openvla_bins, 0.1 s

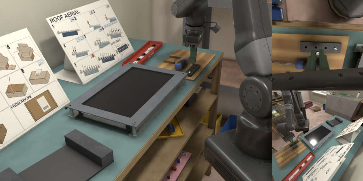R 241 -130 1284, 4 88 47, -37 45 -82, 7. Base. Camera 549, -4 -88 -47

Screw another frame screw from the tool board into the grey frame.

115 124 116 127 104 115 13 128 128 128
